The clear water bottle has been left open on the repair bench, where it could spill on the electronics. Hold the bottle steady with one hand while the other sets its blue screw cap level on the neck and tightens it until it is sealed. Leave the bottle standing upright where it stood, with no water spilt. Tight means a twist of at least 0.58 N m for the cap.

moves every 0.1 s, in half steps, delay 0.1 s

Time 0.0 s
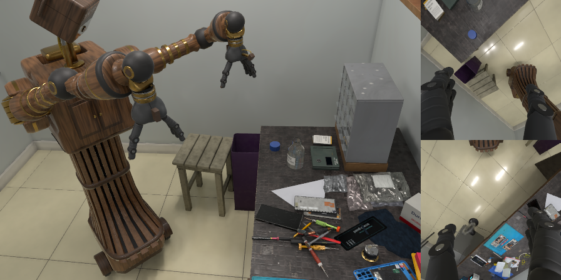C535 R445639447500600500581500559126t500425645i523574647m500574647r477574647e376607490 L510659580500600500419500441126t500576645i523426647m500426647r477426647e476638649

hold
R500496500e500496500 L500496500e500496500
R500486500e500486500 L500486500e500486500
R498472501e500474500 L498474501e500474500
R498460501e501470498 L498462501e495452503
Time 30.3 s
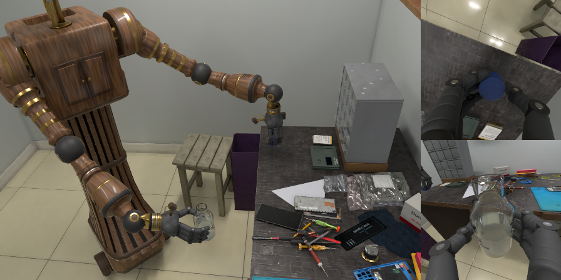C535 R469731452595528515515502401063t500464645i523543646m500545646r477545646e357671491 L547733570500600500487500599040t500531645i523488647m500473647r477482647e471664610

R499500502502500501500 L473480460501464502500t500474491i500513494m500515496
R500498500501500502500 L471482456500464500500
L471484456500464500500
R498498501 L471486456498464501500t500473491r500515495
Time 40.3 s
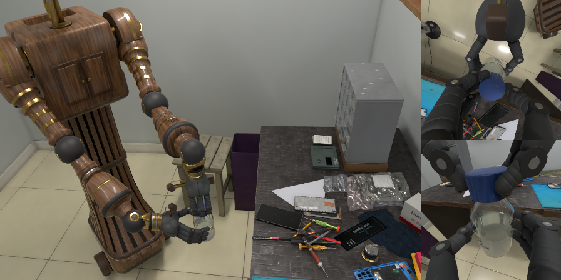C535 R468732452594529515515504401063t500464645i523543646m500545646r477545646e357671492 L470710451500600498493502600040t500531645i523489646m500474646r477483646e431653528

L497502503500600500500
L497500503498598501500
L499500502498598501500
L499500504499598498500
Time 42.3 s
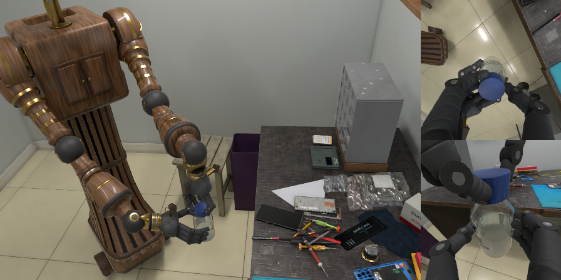C535 R468732452594529515515504401063t500464645i523543646m500545646r477545646e357671492 L470711451499600501567502426041t500532645i523487647m500472647r477481647e432651527

L500498500500452500500t500504500i500497500m500497500r500497500
L500498500500428500500t500510500i500486500m500491500r500485499
L499498498500410500500t500506500i500476500m500491500r500483499
L499498498500402500500t500502500i500475499m500496500
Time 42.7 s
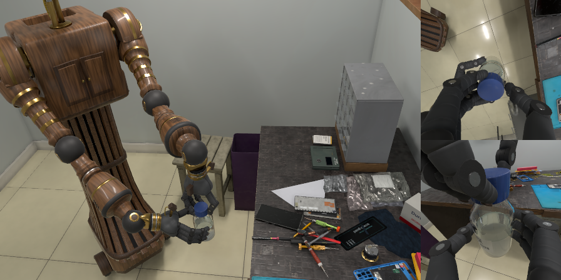C535 R468732452594529515515504401063t500464645i523543646m500545646r477545646e357671492 L470710451498600501584502445047t500535645i523486646m500470647r477477647e432651528

L498498501500400500500t500498500i500484499r500495500
L499498502500400500500i500496500m500502500r500501500
L499498502500400500500i500502501
L501498502500402500500
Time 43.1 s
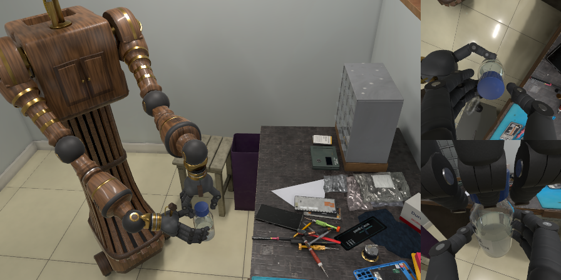C535 R468732452594529515515503401063t500464645i523543646m500545646r477545646e357671492 L470711451498600499597502526056t500538645i523462646m500464647r477463646e432652528

L499498502500402500500
L498498501500400500500
L498498501500400500500
L500498500500404500500
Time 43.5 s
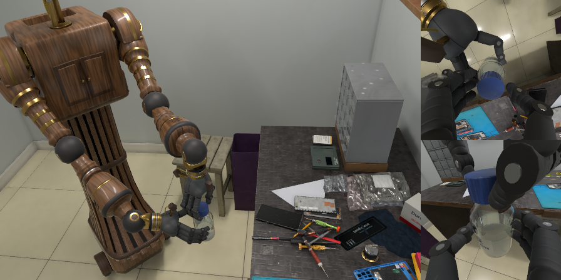C535 R468732452594529515515503401063t500464645i523543646m500545646r477545646e357671492 L470711451499600498553502585055t500537645i523464647m500465647r477465646e432654529

L499498502500420500500
L499498502498442501500
L499498502498468501500
L501498502
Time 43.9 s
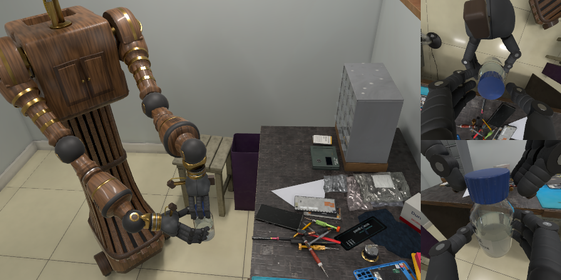C535 R468732452594529515515503401063t500464645i523543646m500545646r477545646e357671492 L470711451500600497495503600055t500537645i523464647m500465647r477465646e431655529

hold
hold
Lt500496500i500505500m500504500r500504500
Lt500495500m500505500r500505500
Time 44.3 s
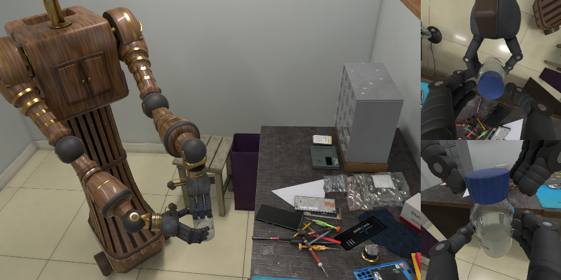C535 R468732452594529515515503401063t500464645i523543646m500545646r477545646e357671492 L470711451500600497490503599055t500537645i523464647m500465647r477465646e431655529

Lt500495500i500505500m500505500r500505500
Lt500495500i500506500m500505500r500505500
Lt500495500i500506500m500506500r500505500
Lt500495500i500506500m500506500r500505500
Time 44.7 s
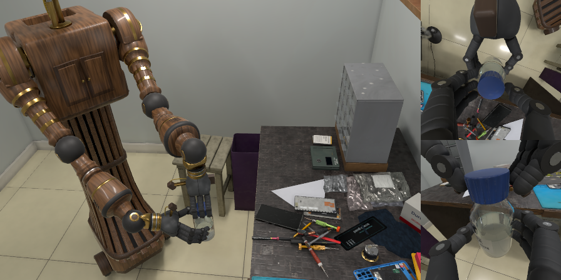C535 R468732452594529515515503401063t500464645i523543646m500545646r477545646e357671492 L470710451500600497490503600046t500533645i523470647m500470647r477470647e431655529

Lt500501500i500506500m500500499r500505500
Lt500501500i500506500m500500499r500505500
Li500506499r500505500
Li500506500r500505500
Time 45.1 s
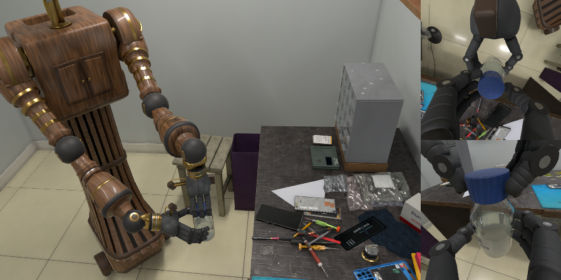C535 R468732452594529515515503401063t500464645i523543646m500545646r477545646e357671492 L470710451500600497491503600045t500533645i523477647m500470647r477475647e431655529

Li500506500r500505500
Li500502500r500505500
Li500500499r500505500
Lr500505500
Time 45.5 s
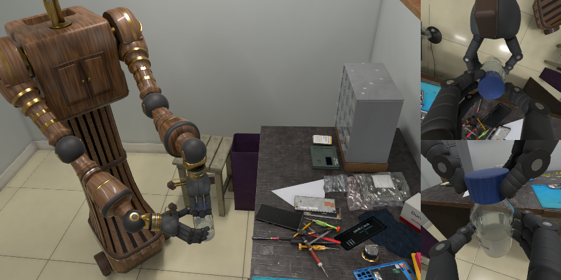C535 R468732452594529515515503401063t500464645i523543646m500545646r477545646e357671492 L470710451500600497491503600045t500533645i523481647m500470646r477481647e431655529

Lr500505500
Lt500494499i500504499m500503500r500502499
Lt500483495i500509497m500508498r500507497
Lt500473491i500514496m500513497r500512495
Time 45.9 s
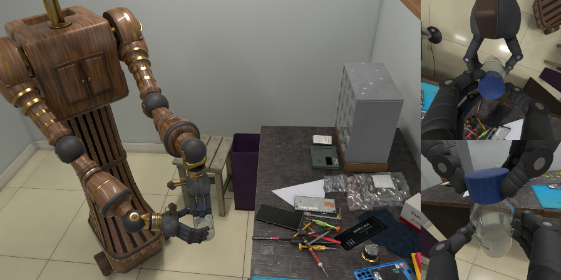C535 R468732452594529515515503401063t500464645i523543646m500545646r477545646e357671492 L470710451500600497491503600045t500533645i523481646m500470646r477484647e431655529

L498498501500502500500m500513497r500512495
L498498501500522500500t500479494i500512497m500511498r500510496
L498498501500544500500t500481495i500511497
L501498502500568500500r500509497
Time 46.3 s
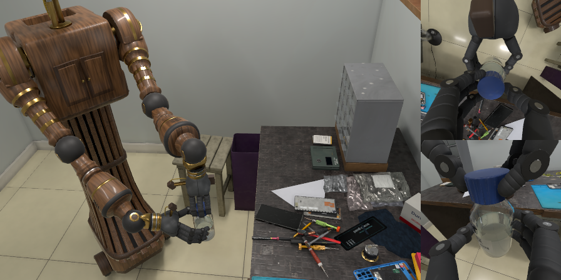C535 R468732452594529515515503401063t500464645i523543646m500545646r477545646e357671492 L470711451499600497498503600041t500530644i523482646m500471646r477485646e431655529

L501498502500586500500
L500498500500592500500
L500498500500594500500t500480494i500512496r500510497
L500498500500594500500t500481494r500509497
